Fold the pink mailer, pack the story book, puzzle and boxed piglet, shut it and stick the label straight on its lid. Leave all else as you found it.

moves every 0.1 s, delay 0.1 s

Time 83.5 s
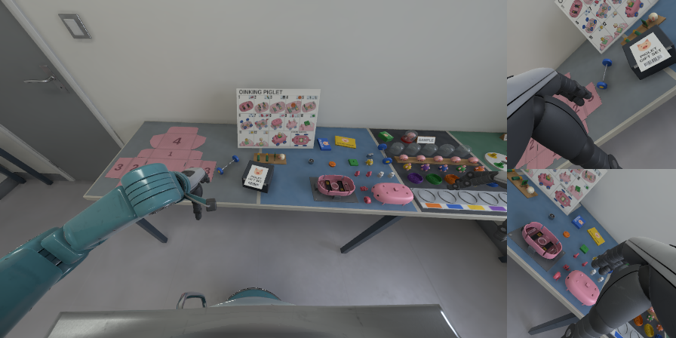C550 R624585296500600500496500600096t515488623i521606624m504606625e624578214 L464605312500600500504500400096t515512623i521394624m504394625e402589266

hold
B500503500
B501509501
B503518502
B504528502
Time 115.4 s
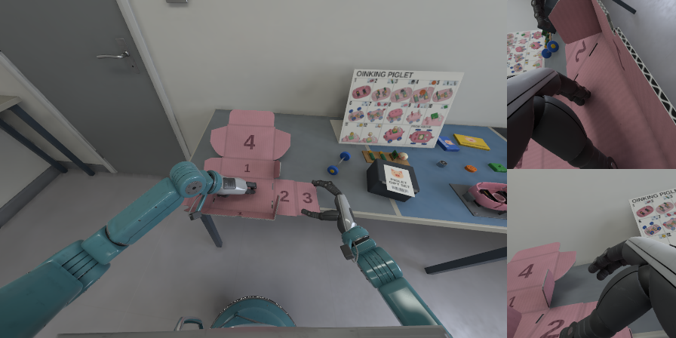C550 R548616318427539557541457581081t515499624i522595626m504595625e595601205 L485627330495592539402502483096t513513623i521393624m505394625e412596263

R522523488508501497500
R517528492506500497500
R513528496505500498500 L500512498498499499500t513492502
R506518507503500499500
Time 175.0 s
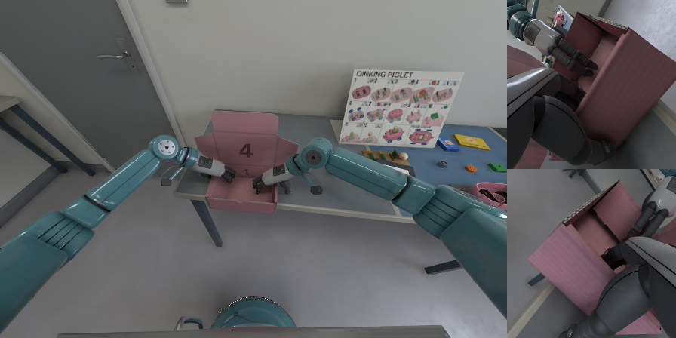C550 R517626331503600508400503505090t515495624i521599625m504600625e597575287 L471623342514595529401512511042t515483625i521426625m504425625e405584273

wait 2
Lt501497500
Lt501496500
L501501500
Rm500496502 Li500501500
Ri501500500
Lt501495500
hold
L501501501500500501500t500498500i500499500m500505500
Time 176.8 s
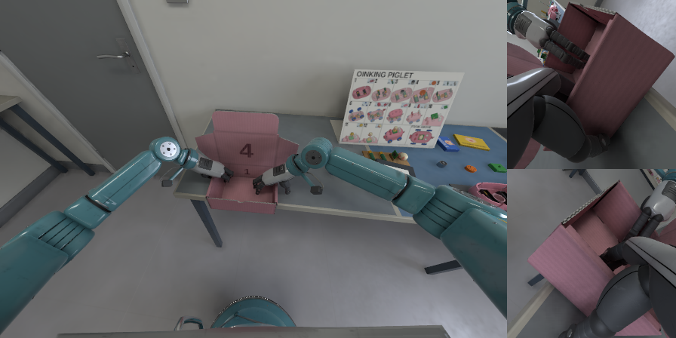C550 R517626331503600509400503505089t515495624i522599625m504599625e597575287 L469625343510594532401507510021t515471623i521434624m504435623e406584273

Rm501498502 L501505500t504468487
L501504500499501499500i500516494m501507498
Ri499500500 L501503500499502497500i499512496
L502501500499502495500t504473488i499513496m501508499
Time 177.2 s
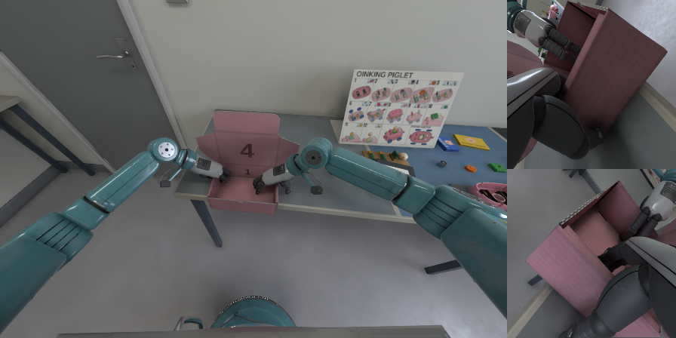C550 R517626331503600509400503505088t515495624i522599625m505596626e597575287 L468626343511594532401508511004t515462621i521443621m504442621e405584272

Rm500502501 L501500500499502495500i499514495m500509498
Rm500503501 L500500500499502495500t504473488i499516494m500511497
L500500500500502495500t505471486i499518492m500512495
Rm500503501 L499500500
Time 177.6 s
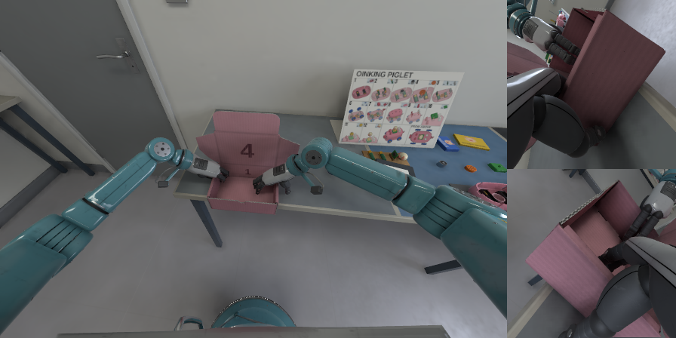C550 R517626331503600508400503505089t515495624i521600625m505597625e597575287 L467625343519593531402515513003t515461622i521443623m504443624e405584271

Rm500504501 L499500500499501498500
L499501500
Rm499504502
Ri501499500
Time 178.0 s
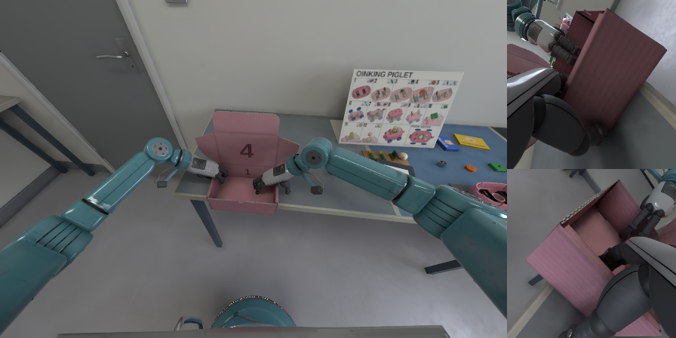C550 R517626331503600508400503505089t515495624i521600625m505597625e597575287 L467625343521593531403518514003t517461622i527444623m504443624e405585271

Rm499505502 Li493518491m501513494
Ri501499501
Rm499506502 L499501500
hold
Ri499500499 L499500501500500500500
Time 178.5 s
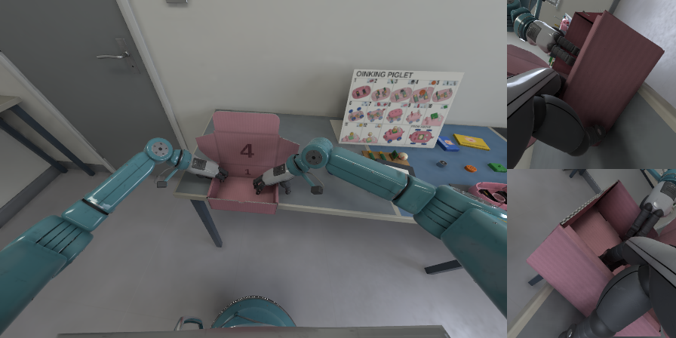C550 R517626331503600508400503505089t515495624i522599626m504598626e597575287 L467625343521593531403518514003t515461622i520443623m505442624e405585271

R502507499t500498500i499502499m499509500
R502485499499505496500t500497500i499504499m499511500 Lt505472486m500514492
R502459499501510498500i500503500m499511500
R501438500503513501500m500502499 L500500500
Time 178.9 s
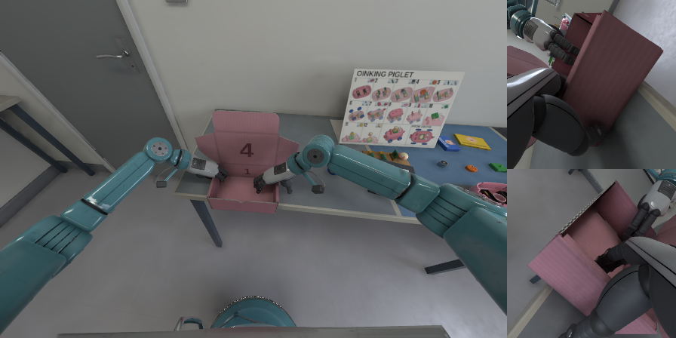C550 R518621330505600508401504510096t515492624i521602625m503606626e598574286 L467625343521593531403518514003t515461622i519442623m504443624e405585270

R506437500503515502500m501496499 L501501502
R518449503504520504500m501494499 L503502513503500501500
R532464507506525505500 L505502525507499502500t504473487m502514493
R542479509507528506500 L507502531508499503500
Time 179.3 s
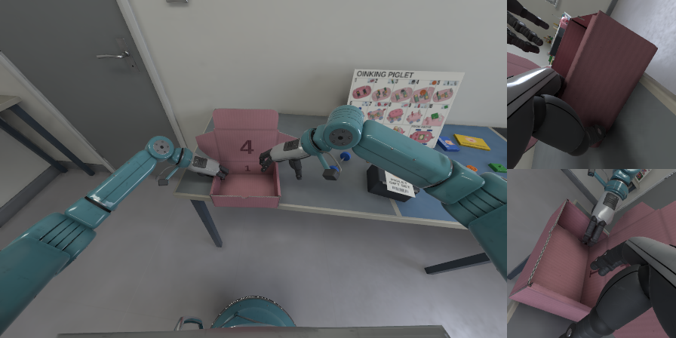C550 R525596332503599515408497540096t515491624i521602625m504603625e608564284 L468625349520592535402515514003t515461622i519442624m504443624e408584274

R545489510508528507500 L507503532508499503500
R545493512508528507500 L506504533509499503500
R544494514508529506500 L505505529509499502500
R537495520507529506500 L503505518510499501500
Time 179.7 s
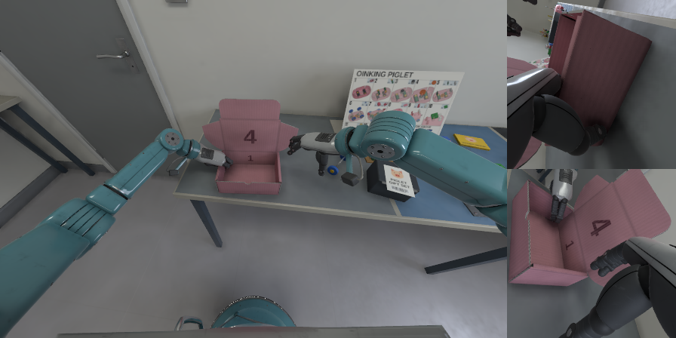C550 R542592337501597524429484569096t515491624i521602625m504602625e618563274 L470625361516588545402510515003t516461622i519443623m506443624e414582279

R529497527507528506500e503504494 L501506506511499500500
R519498535508528506500 L499507500512500499500
R512498542508529506500 L498509498513500499500t501473487m499515491
R507499547508529506500 L498511498514500499500
